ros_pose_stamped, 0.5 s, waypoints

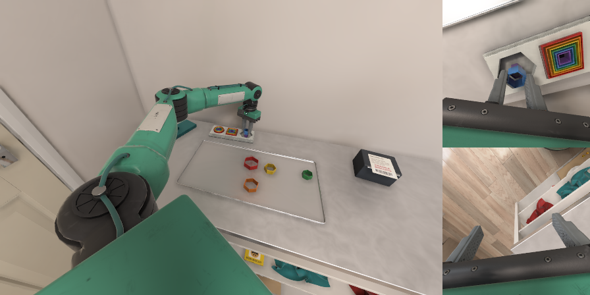R 430 -444 265, 0 0 -100, 0 100 0, 110. L 696 508 52, 0 0 -100, -6 100 0, 28. Base. Head 48 41. Camera 111 63 551, 51 56 -65, 74 -67 0
right_pose: {position: {x: 0.4302, y: -0.4443, z: 0.2654}, orientation: {x: 0.000, y: -1.000, z: 0.000, w: 0.001}}
right_gripper: {position: 0.1100}
left_pose: {position: {x: 0.6959, y: 0.5077, z: 0.0521}, orientation: {x: 0.031, y: -1.000, z: -0.002, w: 0.002}}
left_gripper: {position: 0.0275}
base: {forward: 0.0000, left: 0.0000, turn_left: 0.000}
head: {pan: 0.836, tilt: 0.712}

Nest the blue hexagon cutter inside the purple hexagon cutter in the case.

right_pose: {position: {x: 0.4301, y: -0.4444, z: 0.2653}, orientation: {x: 0.000, y: -1.000, z: 0.000, w: 0.001}}
left_pose: {position: {x: 0.6960, y: 0.5081, z: 0.0395}, orientation: {x: 0.031, y: -1.000, z: -0.001, w: 0.002}}
left_gripper: {position: 0.0236}
base: {forward: -0.0001, left: -0.0001, turn_left: 0.000}
head: {pan: 0.835, tilt: 0.712}
